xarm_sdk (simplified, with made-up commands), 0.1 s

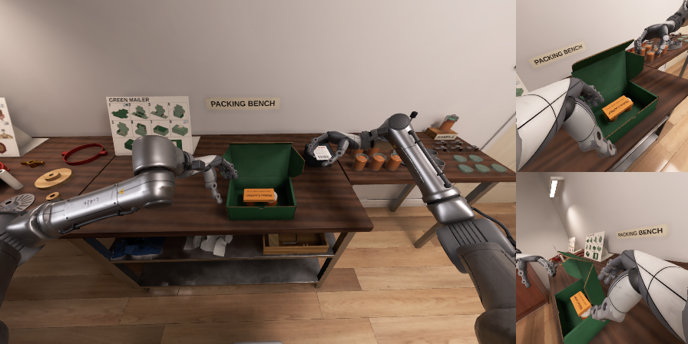R 668 -230 990, -36 74 -57, 82 54 18, 54, tips 13 16 134, 25 86 136, 7 86 135, -11 86 132. L 540 83 975, -7 -38 -92, -96 27 -3, 86, tips 10 0 134, 25 -102 135, 7 -102 136, -12 -103 131. Base. Camera 140 -3 1386, 75 -2 -66, -3 -100 0
right.set_servo_cartesian([667.6, -229.5, 989.7, 162.5, -53.5, 137.4])
right.set_gripper_position(440)
right.move_thumb(12.9, 15.8, 133.9)
right.move_index(24.5, 85.7, 135.6)
right.move_middle(6.8, 85.7, 135.1)
right.move_ring(-11.5, 86.4, 131.6)
left.set_servo_cartesian([540.1, 82.6, 975.2, -178.0, -22.5, -106.3])
left.set_gripper_position(708)
left.move_thumb(10.2, 0.3, 134.1)
left.move_index(25.2, -102.0, 135.2)
left.move_middle(6.6, -102.4, 135.5)
left.move_ring(-11.5, -102.6, 131.4)
base.move(0.0, 0.0, 0.0)

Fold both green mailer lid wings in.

right.set_servo_cartesian([667.4, -229.2, 989.8, 162.5, -53.5, 137.4])
right.set_gripper_position(446)
right.move_thumb(12.9, 15.2, 134.0)
right.move_index(24.5, 85.9, 135.6)
right.move_middle(7.0, 86.1, 135.1)
right.move_ring(-11.5, 85.9, 131.6)
left.set_servo_cartesian([551.4, 137.4, 983.4, -177.2, -30.1, -111.7])
left.move_thumb(10.6, 0.3, 134.1)
left.move_middle(6.6, -102.9, 134.7)
left.move_ring(-11.5, -102.9, 131.3)
base.move(-0.1, 0.0, 0.0)
